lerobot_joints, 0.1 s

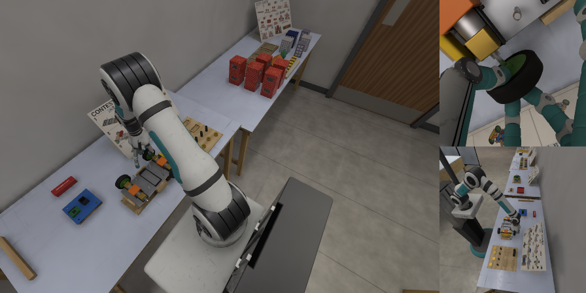R joints 13 44 98 -1 40 -12, 593 -124 943, -3 0 -100, 100 -1 -3, 18, tips 0 -17 145, 89 -29 145, 10 13 144, -11 14 145, -89 -29 145. Torso joints 799. Base. Camera -16 125 1735, 32 -49 -81, -83 -55 0
{"j1.pos": 13.0, "j2.pos": 44.3, "j3.pos": 97.9, "j4.pos": -0.6, "j5.pos": 39.5, "j6.pos": -11.8, "grip.pos": 11, "thumb_x.pos": 0.0, "thumb_y.pos": -16.8, "thumb_z.pos": 144.8, "index_x.pos": 89.0, "index_y.pos": -29.0, "index_z.pos": 145.0, "middle_x.pos": 9.5, "middle_y.pos": 13.5, "middle_z.pos": 144.5, "ring_x.pos": -10.7, "ring_y.pos": 14.2, "ring_z.pos": 145.0, "little_x.pos": -88.9, "little_y.pos": -28.6, "little_z.pos": 145.1, "t1.pos": 798.6, "forward.pos": 0.0, "left.pos": 0.0, "turn_left.pos": 0.0}

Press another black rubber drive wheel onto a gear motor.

{"j1.pos": 13.1, "j2.pos": 43.6, "j3.pos": 99.3, "j4.pos": -0.6, "j5.pos": 38.8, "j6.pos": -11.9, "grip.pos": 2, "thumb_x.pos": 0.0, "thumb_y.pos": -3.6, "thumb_z.pos": 137.4, "index_x.pos": 89.4, "index_y.pos": -29.1, "index_z.pos": 145.0, "middle_x.pos": 6.5, "middle_y.pos": 2.4, "middle_z.pos": 138.7, "ring_x.pos": -9.2, "ring_y.pos": 5.7, "ring_z.pos": 141.1, "little_x.pos": -89.4, "little_y.pos": -28.7, "little_z.pos": 145.1, "t1.pos": 798.6, "forward.pos": 0.0, "left.pos": 0.0, "turn_left.pos": 0.0}
